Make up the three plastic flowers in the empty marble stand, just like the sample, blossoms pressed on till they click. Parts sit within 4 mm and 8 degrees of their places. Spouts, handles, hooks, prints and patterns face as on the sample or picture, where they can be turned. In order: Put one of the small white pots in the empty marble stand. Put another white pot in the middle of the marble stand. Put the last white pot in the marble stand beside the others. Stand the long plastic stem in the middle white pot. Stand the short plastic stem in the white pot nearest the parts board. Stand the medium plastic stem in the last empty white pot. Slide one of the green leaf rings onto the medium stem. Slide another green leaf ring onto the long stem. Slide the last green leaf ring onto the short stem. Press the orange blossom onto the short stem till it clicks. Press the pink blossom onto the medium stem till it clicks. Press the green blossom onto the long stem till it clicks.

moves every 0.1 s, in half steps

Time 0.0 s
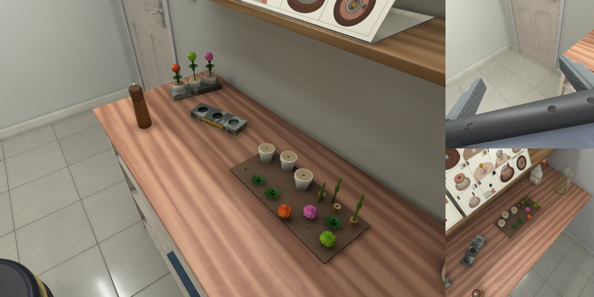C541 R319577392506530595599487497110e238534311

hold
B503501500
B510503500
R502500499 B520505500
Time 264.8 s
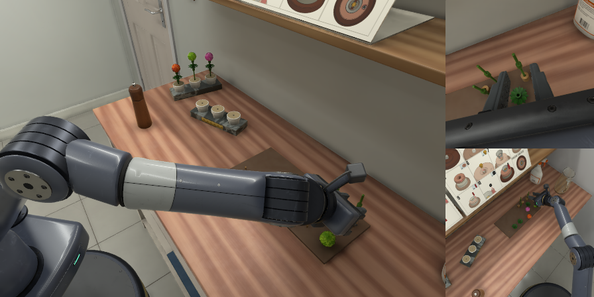C541 R560620341571559538548498412027e435565323

R527522515502500499500
R530524518503500498500
R521518513
R512508509
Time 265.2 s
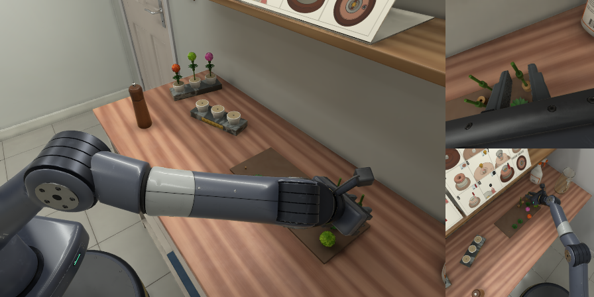C541 R566625345572558539548499412027e440573324

R506500503
hold
hold
R497498499499500498481
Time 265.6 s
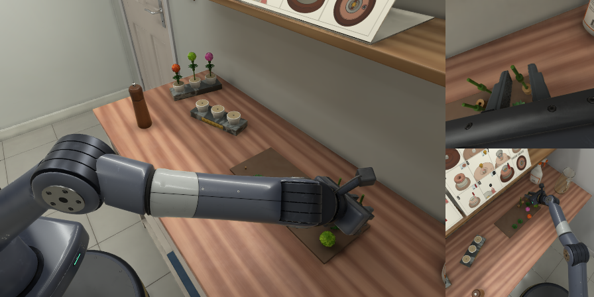C541 R567625345572558539548499412027e441574324

hold
hold
hold
hold
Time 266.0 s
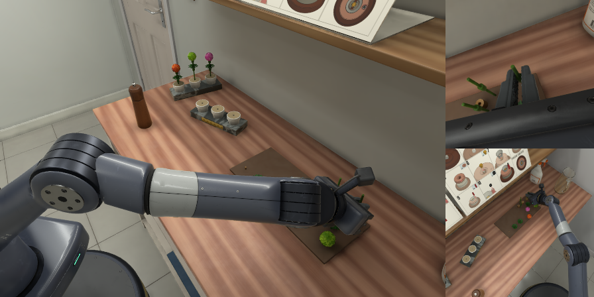C541 R567625345572557538548498412008e441574324

hold
R497496499500500500497
R497490499
R497480499
R496468497
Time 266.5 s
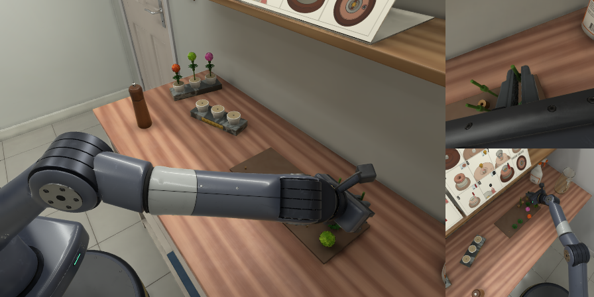C541 R567623345572557538548498412008e441573324

R495456498
R493434504500496500500
R489416513500492500500
R475412530501492502500
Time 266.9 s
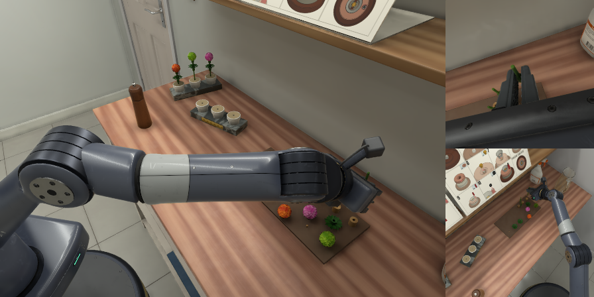C541 R565608347571558541551498414008e439570324

R462420551501490502500
R449444569500488500500
R438472582500488500500
R434492587500488500500
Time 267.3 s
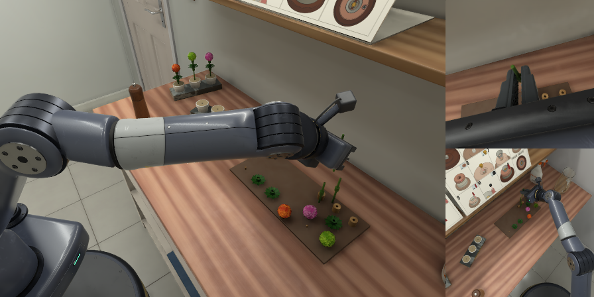C541 R554598363567558547558499419008e431560329

R432504588500486500500
R433510590499486503500
R434510587499486503500
R432508588500486500500
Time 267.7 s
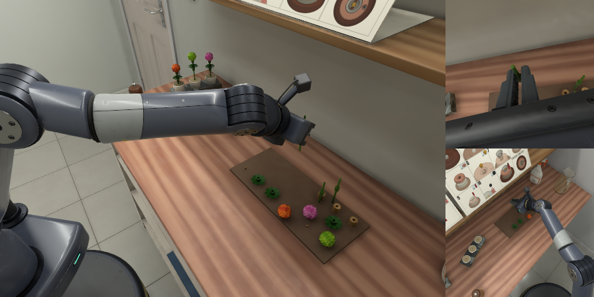C541 R541600380562559552565499424008e422551336

R433508590500486500500
R433508590501486502500
R433510590501486502500
R432510588498486501500
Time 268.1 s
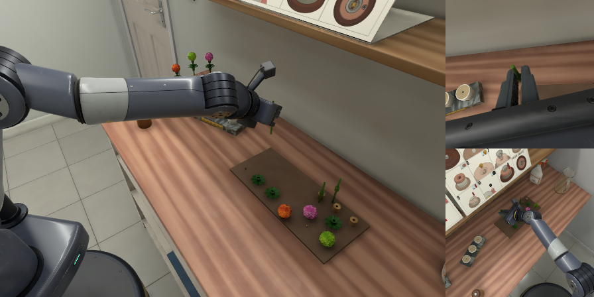C541 R527603400556559558573499431008e415547342

R434508587498486501500
R434508587501486502500
R432510588501486502500
R434510587500486500500
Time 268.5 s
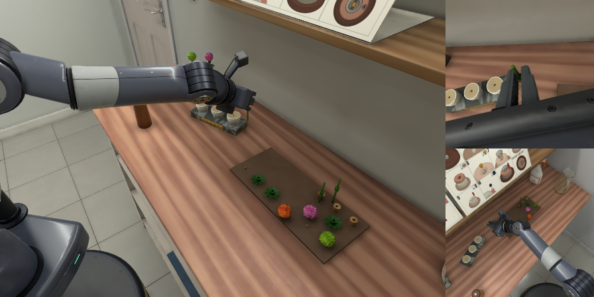C541 R510605422548560564580499440008e409545348

R432510588500488500500
R434510587501490502500
R436510586501490502500
R439514580500492500500
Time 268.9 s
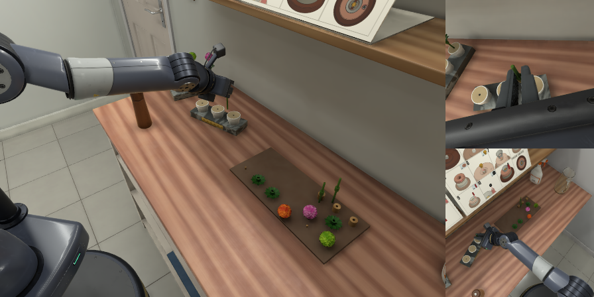C541 R497608441543560567584500446008e405544355

R447516569500494500500
R463516548
R481514527500498500500
R490506510
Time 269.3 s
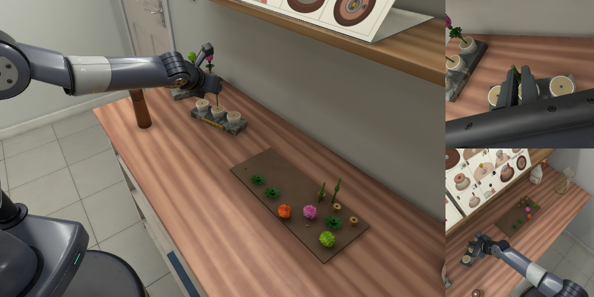C541 R490612450542560568586500448008e404545360

hold
hold
R501498497
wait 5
R502506499
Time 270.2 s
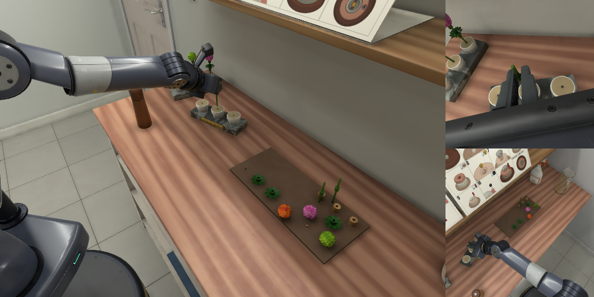C541 R490612450541560568586500448008e404545360

R502514499
R500518500
R499516498
R499516498
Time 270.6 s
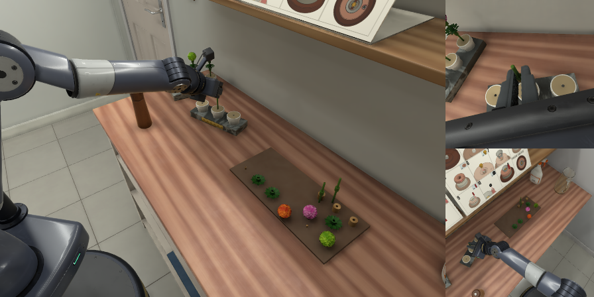C541 R490615450541560568586500448008e405546361

R499520498
R499528498498500501500
R499530498
R499530498497500502500
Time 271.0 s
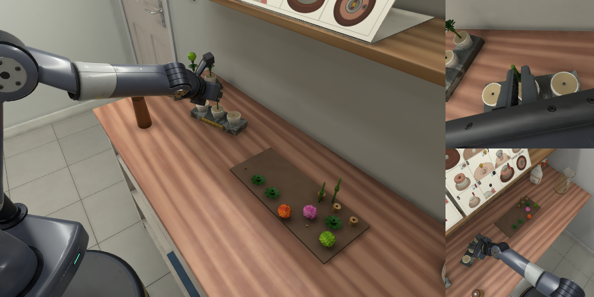C541 R490619450542560568586500448008e406547361

R498524497
R498518497
hold
R499512498497500502500
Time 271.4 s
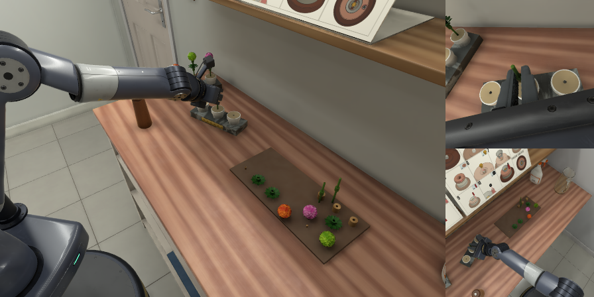C541 R490620450542560568586499448008e406548362

hold
hold
R498506497498500501500
R499500498500500500520
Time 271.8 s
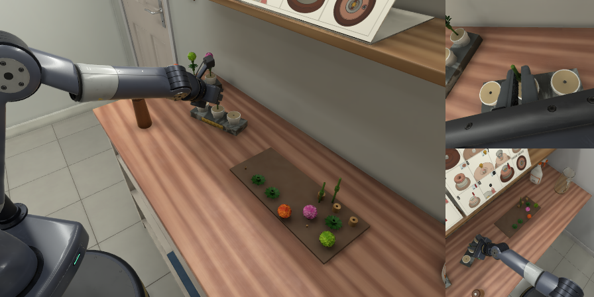C541 R490620450542561568586499448008e406548362

R499498498
hold
hold
R499494498
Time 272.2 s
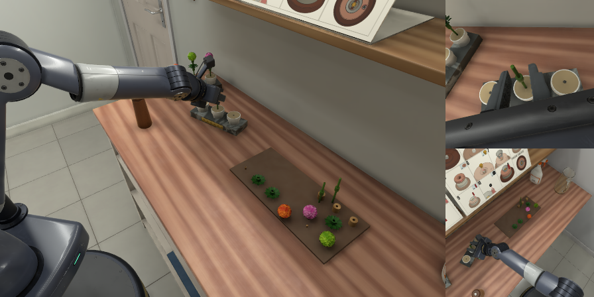C541 R490620450541561568586499448028e406548362

R499482498
R499466498
R499442498
R502426495
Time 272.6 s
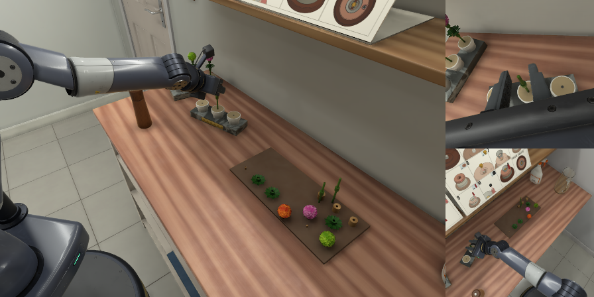C541 R490613450541561568586499448028e404546360

R510436476500504500500
R520454454500508500505
R533480431500512500500
R543498412500516500500
